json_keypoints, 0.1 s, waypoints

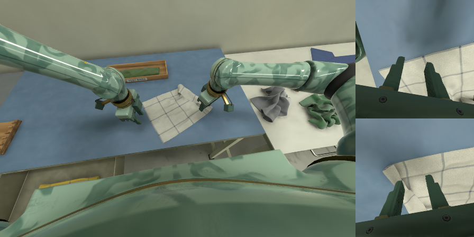R 401 -182 946, 12 6 -99, -50 87 0, 38. L 385 117 948, -2 -14 -99, 98 -19 1, 35. Base. Camera 115 -9 1402, 47 -7 -88, -15 -99 0
{"right": {"points": [387.2, -189.6, 1065.3, 415.6, -206.8, 946.5, 386.9, -156.9, 946.4]}, "left": {"points": [387.1, 134.3, 1067.0, 412.4, 111.9, 948.6, 358.0, 122.6, 947.9]}, "base": [0.0, 0.0, 0.000]}

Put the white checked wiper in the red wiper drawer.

{"right": {"points": [373.3, -173.8, 1065.1, 404.4, -188.8, 946.6, 372.9, -140.6, 946.2]}, "left": {"points": [406.6, 135.2, 1067.2, 428.6, 110.8, 948.1, 373.0, 129.0, 948.5]}, "base": [0.3, -0.2, 0.000]}
